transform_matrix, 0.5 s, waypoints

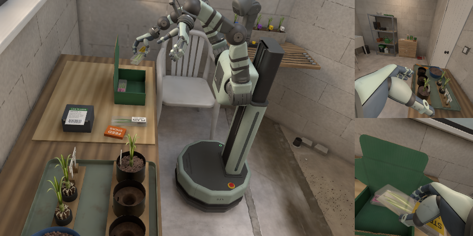R 563 -68 208, 12 49 -87, 94 -34 -6, 41, tips 13 8 105, 17 61 105, 3 61 104, -11 60 102. L 469 381 461, 74 31 -60, 43 -90 6, 81, tips 13 10 103, 18 -89 104, 3 -89 105, -11 -90 102. Base. Camera 555 1327 903, -14 -77 -62, -99 7 13
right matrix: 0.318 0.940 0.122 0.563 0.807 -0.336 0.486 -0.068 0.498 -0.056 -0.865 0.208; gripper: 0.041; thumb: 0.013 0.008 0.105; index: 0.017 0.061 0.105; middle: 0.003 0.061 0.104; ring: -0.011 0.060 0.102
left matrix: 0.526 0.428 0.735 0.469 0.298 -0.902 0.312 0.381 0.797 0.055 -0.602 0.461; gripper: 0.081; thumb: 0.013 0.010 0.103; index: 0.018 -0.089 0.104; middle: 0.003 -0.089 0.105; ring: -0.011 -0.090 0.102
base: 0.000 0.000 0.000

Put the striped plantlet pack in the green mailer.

right matrix: 0.025 1.000 0.011 0.575 0.848 -0.027 0.530 -0.003 0.530 -0.004 -0.848 0.128; gripper: 0.026; thumb: 0.013 0.020 0.104; index: 0.017 0.054 0.104; middle: 0.003 0.058 0.103; ring: -0.010 0.058 0.101
left matrix: 0.525 0.428 0.736 0.469 0.298 -0.902 0.312 0.381 0.797 0.055 -0.601 0.461
base: 0.000 0.000 -0.001
